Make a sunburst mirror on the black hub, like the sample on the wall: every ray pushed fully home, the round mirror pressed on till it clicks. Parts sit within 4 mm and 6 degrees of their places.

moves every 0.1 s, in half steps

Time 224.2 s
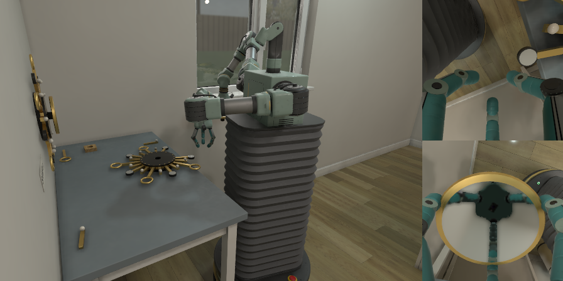C520 R521615679499600500529500404135t500421647i564537648m435537647e562498673 L491622564500600501417500445043t500530646i525485647m475485646e489560493

R503496500
hold
hold
hold
R501498499
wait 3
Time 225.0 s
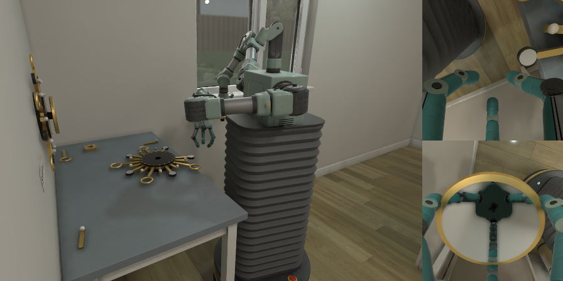C520 R521615679499600500529500404135t500421647i564537648m435537647e562498673 L491622564500600501417500445043t500530646i525485647m475485646e489560493

B500500499
B502496492
B505490480
B509483464
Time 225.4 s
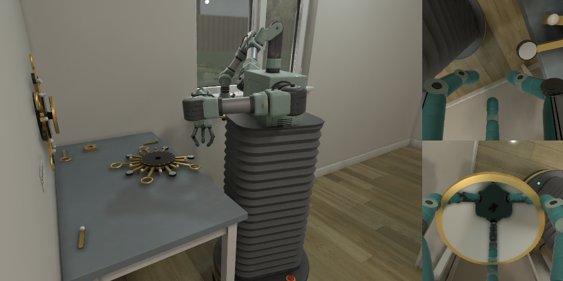C520 R524614682499600501525501403135t500421647i564537648m435537647e564498675 L490622568500600501415500448043t500530646i525485647m475485646e486560497

B512477450
B515470437
B517466429
B518463423
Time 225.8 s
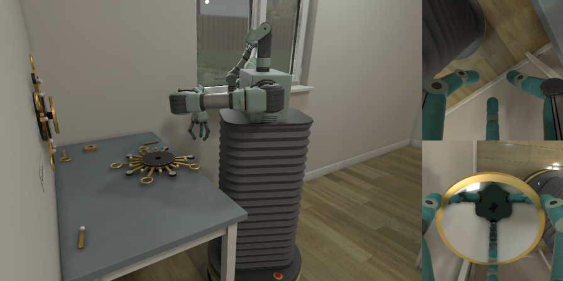C520 R539615700500600500508500400135t500421647i564537648m435537647e576499684 L486623594500600501407500464043t500530646i525485647m475485646e471560521

B518463421
R505494494500500500500 B518463422
B517466427
B515469436
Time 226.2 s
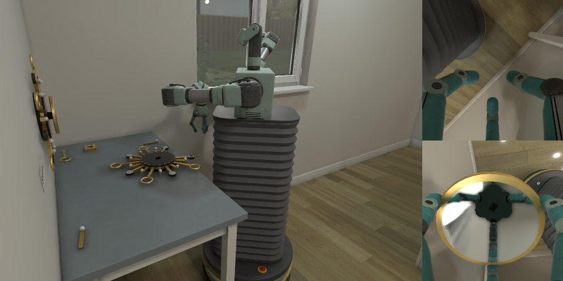C520 R561615716500600500486500401135t500421647i564537648m435537647e594498693 L487622624500600501401500484043t500530646i525485647m475485646e456560557

B512475447
B509481460
R502494494 B506489475
B504495488
